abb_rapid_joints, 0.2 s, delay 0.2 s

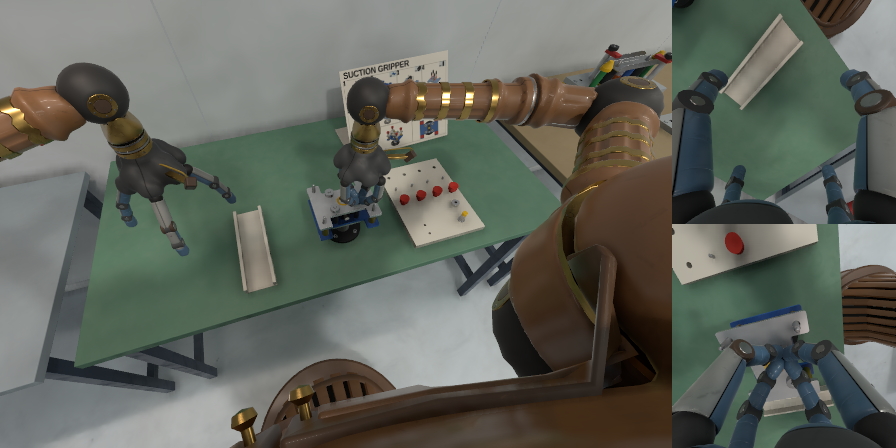R joints 62 86 -96 129 83 -88 -50, 531 -252 175, 1 0 -100, -45 89 0, 6, tips 0 -14 177, 11 -2 175, 1 11 175, -12 0 175. L joints 48 89 -87 118 -90 92 -113, 593 167 245, 0 0 -100, -100 6 0, 195, tips 0 110 179, 110 0 179, 0 -110 179, -109 0 179. Torso joints 357. Camera 102 -26 769, 52 -20 -83, -35 -94 0
T_ROB_R: MoveAbsJ [62.0,85.6,-95.6,128.6,82.6,-88.2,-50.1], vmax, fine, tool0;
T_ROB_R: g_MoveTo 5.8;
T_ROB_R: Set_thumb [0.0,-14.3,177.1];
T_ROB_R: Set_index [11.4,-1.6,174.6];
T_ROB_R: Set_middle [0.7,11.2,174.6];
T_ROB_R: Set_ring [-11.9,-0.5,174.6];
T_ROB_L: MoveAbsJ [47.6,89.2,-87.5,118.2,-89.7,92.5,-112.6], vmax, fine, tool0;
T_ROB_L: g_MoveTo 195.4;
T_ROB_L: Set_thumb [0.0,109.8,178.5];
T_ROB_L: Set_index [110.0,-0.1,178.8];
T_ROB_L: Set_middle [0.0,-110.2,178.6];
T_ROB_L: Set_ring [-109.4,-0.1,179.4];
Set_torso [357.0];

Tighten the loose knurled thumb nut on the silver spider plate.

T_ROB_R: MoveAbsJ [61.9,82.9,-94.9,128.2,81.0,-90.6,-5.9], vmax, fine, tool0;
T_ROB_R: g_MoveTo 13.4;
T_ROB_R: Set_thumb [0.0,-17.2,178.0];
T_ROB_R: Set_index [16.6,0.2,177.6];
T_ROB_R: Set_middle [-0.3,16.3,177.6];
T_ROB_R: Set_ring [-15.9,-0.3,177.6];
T_ROB_L: MoveAbsJ [47.6,89.2,-87.5,118.1,-89.7,92.5,-112.7], vmax, fine, tool0;
T_ROB_L: Set_thumb [0.0,109.1,178.7];
T_ROB_L: Set_index [109.0,-0.3,178.7];
T_ROB_L: Set_middle [0.0,-109.6,178.7];
T_ROB_L: Set_ring [-109.2,-0.3,179.5];
